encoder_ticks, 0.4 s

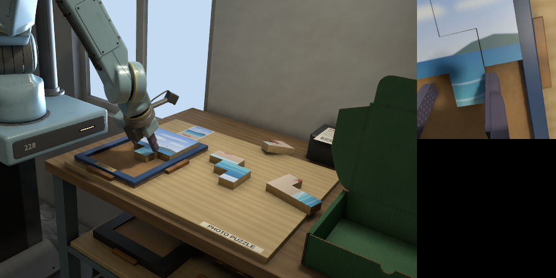R joints 26 42 34 125 14 22 66, 475 90 60, 1 47 -88, 100 0 0, 54. Torso joints 511. Base. Camera 1070 -578 456, -51 77 -38, 82 57 8
2344,2525,2431,3465,2203,2302,2804,54,511,0,0,2048

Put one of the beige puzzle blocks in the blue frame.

2303,2481,2414,3441,2116,2287,2734,54,511,0,0,2048
